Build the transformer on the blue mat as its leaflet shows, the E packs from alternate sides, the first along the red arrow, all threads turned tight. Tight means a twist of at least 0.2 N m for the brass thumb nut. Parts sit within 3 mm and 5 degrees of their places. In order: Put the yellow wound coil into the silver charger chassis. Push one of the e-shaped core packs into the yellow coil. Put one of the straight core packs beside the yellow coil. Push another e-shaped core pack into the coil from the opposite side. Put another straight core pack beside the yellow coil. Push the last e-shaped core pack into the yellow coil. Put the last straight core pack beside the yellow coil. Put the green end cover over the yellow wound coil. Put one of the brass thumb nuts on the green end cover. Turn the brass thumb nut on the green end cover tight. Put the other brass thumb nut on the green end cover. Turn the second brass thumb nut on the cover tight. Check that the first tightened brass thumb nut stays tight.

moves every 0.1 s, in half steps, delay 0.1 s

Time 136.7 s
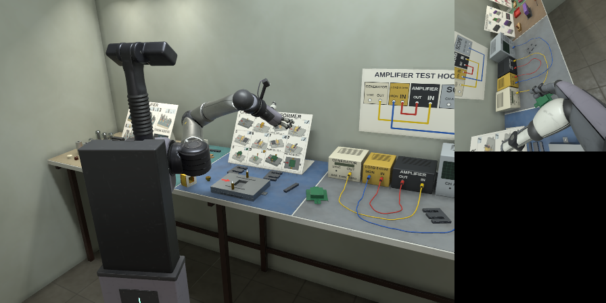C520 R546590590548512587553575460081t513489603i520589604m505590605r491533556e460596609

R502576524583524582500e508444484
R494580534586524591500e509440482
R482584542587526600500e506438479
R474584552586526607500e509438476
R470586557580526606500e511442476
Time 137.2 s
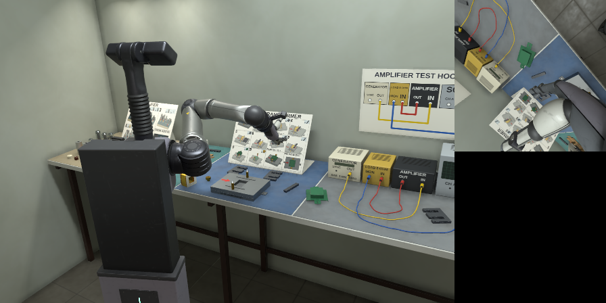C520 R547606595561495579494599511081t513489603i520589604m505590605r491533556e461585606

R476588559572526599500e521450478
R484592560565530588500e527460480
R487598559559534582500e532466482
R484600560557536581500e536470483
R473600562555538582500e536472483
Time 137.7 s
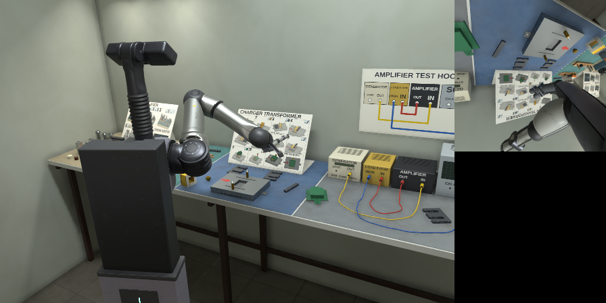C520 R544625607577504564447560560081t513489603i520589604m505590605r491533556e464575601

R459598566554540586500e535472481
R443594567551540587500e533472480
R428586569549540586500e531474479
R417576569545540581500e527474480
R407566568541538575500e522476480
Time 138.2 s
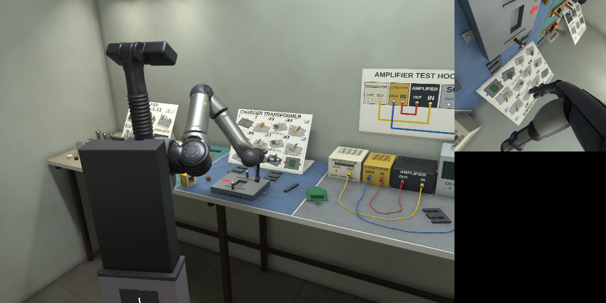C520 R535645620582532547450499587081t513489603i520589604m505590605r491533556e472569598

R397554564533536567500e520476480
R387544558528534564500e518476479
R379534551522530561500e515476478
R373526545518528562500e515476478
R367516536512526560500e513476477
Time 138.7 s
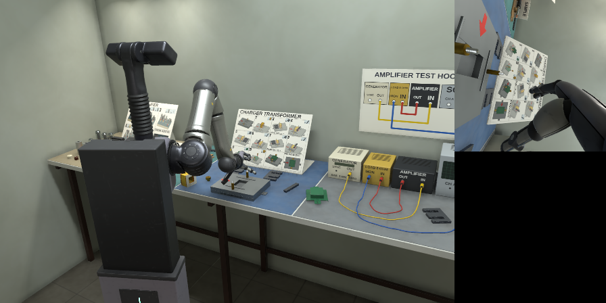C520 R513656631571559537483463591081t513489603i520589604m505590605r491533556e476565594

R365508531509524561500e513476477
R363500524506520558500e511478476
R364492516504516557500e511480476
R369486509501512554500e511480476
R375480503498510551500e511482476
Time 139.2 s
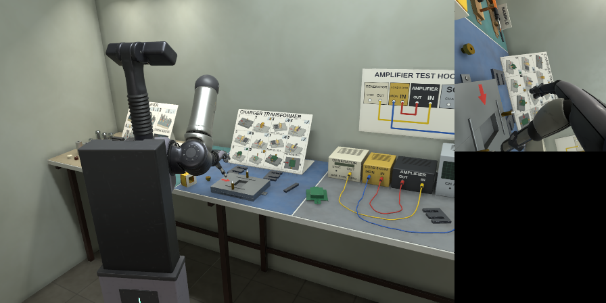C520 R486658637547582532514457589081t513489603i520589604m505590605r491533556e478560589

R383478499498508546500e508482479
R393476497498506540500e507484481
R405474492498504535500e506488483
R418476491497502531500
R431478491497502526500
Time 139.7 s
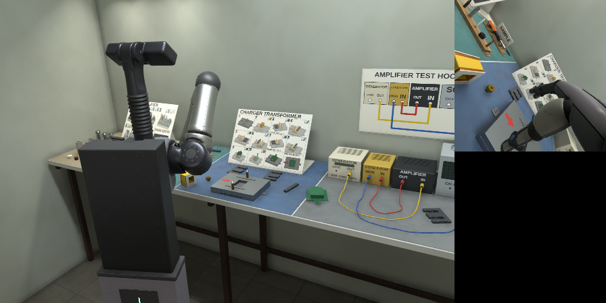C520 R463654636522593529530465589081t513489603i520589604m505590605r491533556e479557585

R448482491497500520500
R462486494499500515500
R476490495499500508500
hold
hold
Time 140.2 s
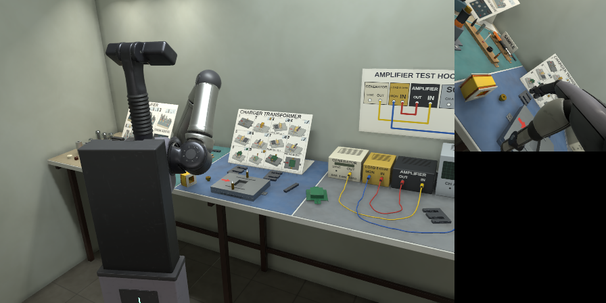C520 R453651635511596527535470589081t513489603i520589604m505590605r491533556e480555583

hold
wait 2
B500501499
B503508494
R498500499 B507518485
B512531476
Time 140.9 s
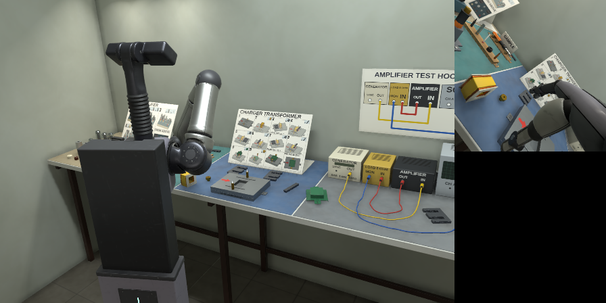C520 R453651635511596527536471589081t513489603i520589604m505590605r491533556e479555583

B516541467
B520551460
B523557455
B525561451
B526562449
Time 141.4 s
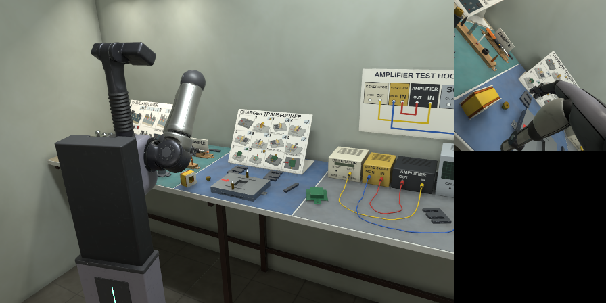C520 R445651645515596525547471583081t513489603i520589604m505590605r491533556e465555589

B526562450
B525560452
B523555456
B519547462
B515537470
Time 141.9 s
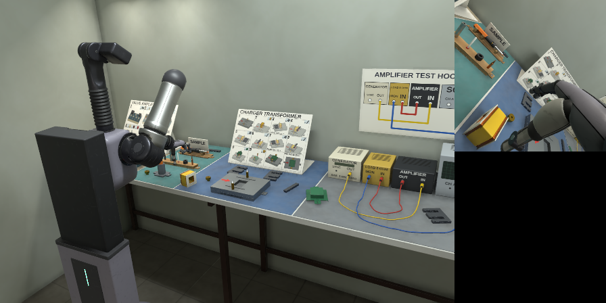C520 R437651657519596523560471575081t513489603i520589604m505590605r491533556e447555600

B510527478
B506516487
hold
hold
hold
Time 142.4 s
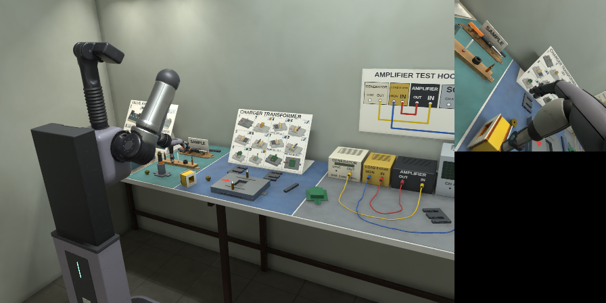C520 R435651663520596521565471570081t513489603i520589604m505590605r491533556e441555605

hold
hold
R499520502t500503501i500495501m500497500
R502540501t500505501m500495500
R506566500m500495500
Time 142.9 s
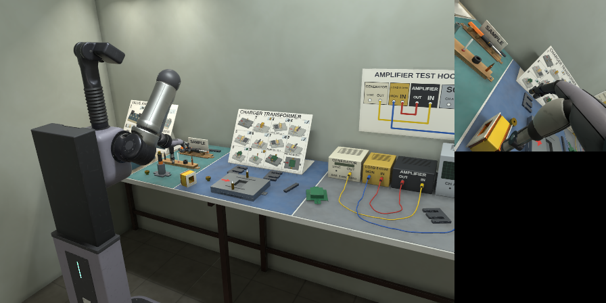C520 R435652663520596521565471570081t513490603i520588605m505589605r491533556e441555605

R506578502500502500500t500505501i500496500r500500499
R506576502t500514502i500493501m500493500r500500498
R504564501t500501500i500501500m500499500r500501500
R502540501i500503500
Rt500493499r500500501
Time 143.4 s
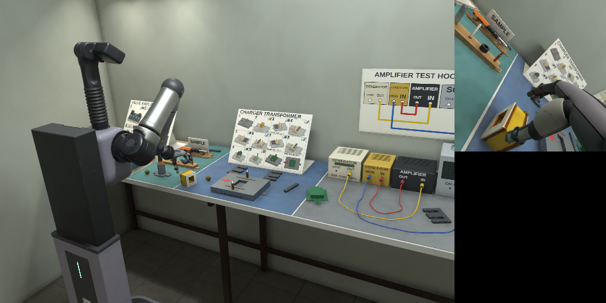C520 R437667663520596521565471570069t513500605i520581606m505582605r491534555e442565616

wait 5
R498498499
hold
hold
R505508491
R514518486500498500500
R517532487
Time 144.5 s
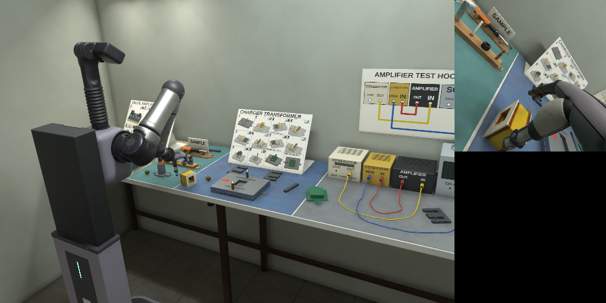C520 R437668663520596521565471570077t513494605i520584606m505583605r491534556e442567618

R516538497
R511542506
R507538509
R504528506
hold
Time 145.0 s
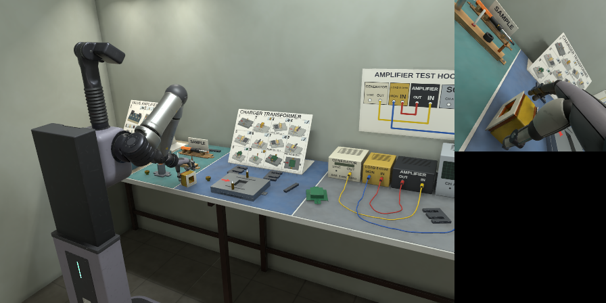C520 R440676662520596521565471570077t513494605i520584606m505583605r491534556e444573622

hold
hold
hold
Rt500504500i500496500m500495500
hold
Rt500504500i500496500m500495500
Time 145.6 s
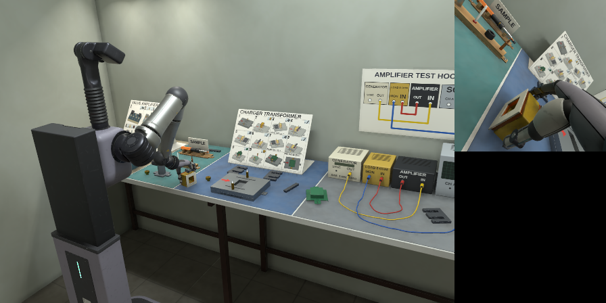C520 R440678663520596521565471570072t513497605i520582606m505581605r491534556e444575623

Rt500503500i500501500m500495500
Rt500504500m500495500
Rm500499500
Rt500503500m500501500
Rt500499500m500499500
Rt500510501i500495501m500493500r500500499
Rt501523499i500488502m500487499r500500497
Rt502533496i499484501m500483498
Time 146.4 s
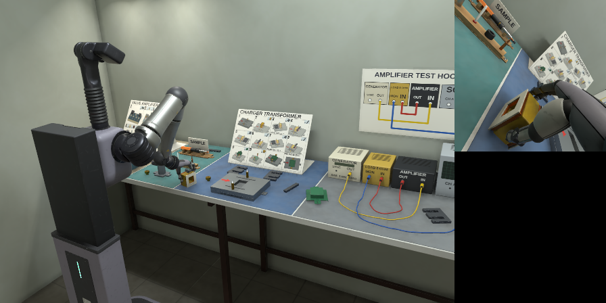C520 R440678663520596521565471570063t513503605i520580606m505577605r491534555e444575623

Rm500483497
Rr500500498
Rr500500498
Rr500500498
Rr500500498
hold
Rr500501498
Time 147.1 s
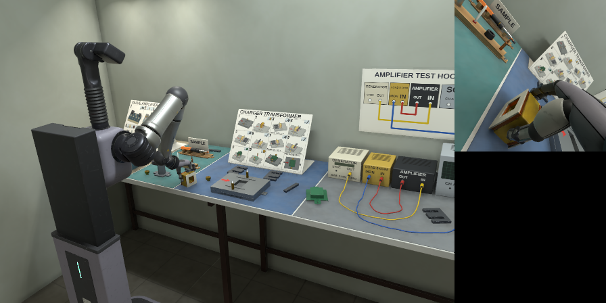C520 R440677663520596521565471570059t513505605i519577606m506576605r491534550e444575622

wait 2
R497498501t501523498i500491501m499487499r500500499
Rt500508500i500497500m500496500
Rt500499500i500501500m500501500r500500501
Rt500498500i500502500m500502500r500500501
R498498499t500497501i500503501m500503500
Rm500503500
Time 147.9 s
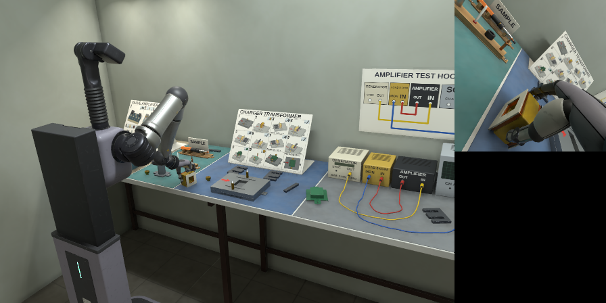C520 R440677663520596521565471570065t513502605i520580606m505579605r491535549e444575622

Rt500498500i500501500
hold
R498496499
R494478493i499500500
R489456490
